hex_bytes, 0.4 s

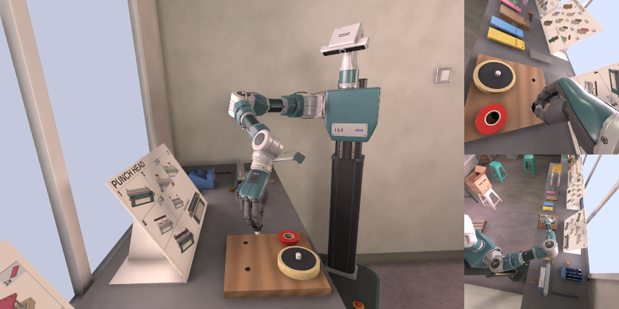R 52 344 594, 0 100 1, -55 0 -83, 3, tips 15 38 124, 24 55 125, 6 57 125, -10 40 61, -21 40 55. Base. Camera 432, -1 25 97, 100 6 0

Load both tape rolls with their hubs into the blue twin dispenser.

AAF613806800800800FFF80080080080080080080080080080280B7CC7F78087DF800800800
